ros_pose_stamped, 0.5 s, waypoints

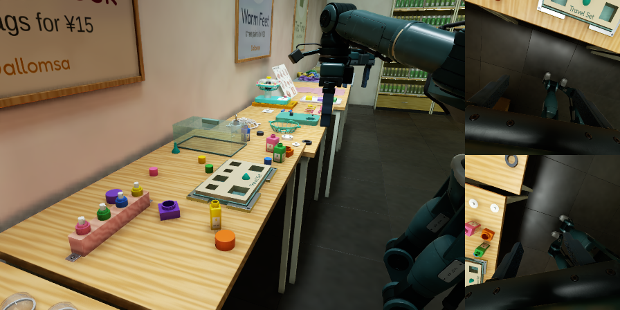R 381 -230 1119, 0 0 -100, -81 -59 0, 70. L 380 332 1115, 0 2 -100, 16 -99 -2, 110. Base. Camera 261 1053 1283, 42 -83 -36, -89 -46 1
right_pose: {position: {x: 0.3807, y: -0.2297, z: 1.1188}, orientation: {x: -0.891, y: 0.453, z: 0.000, w: 0.002}}
right_gripper: {position: 0.0700}
left_pose: {position: {x: 0.3800, y: 0.3321, z: 1.1146}, orientation: {x: -0.997, y: -0.078, z: 0.000, w: 0.009}}
left_gripper: {position: 0.1100}
base: {forward: 0.0000, left: 0.0000, turn_left: 0.000}

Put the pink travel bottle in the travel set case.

right_pose: {position: {x: 0.3811, y: -0.2295, z: 1.0781}, orientation: {x: -0.891, y: 0.453, z: 0.000, w: 0.002}}
left_pose: {position: {x: 0.3802, y: 0.3318, z: 1.0744}, orientation: {x: -0.997, y: -0.078, z: 0.001, w: 0.009}}
base: {forward: 0.0016, left: 0.0016, turn_left: 0.000}
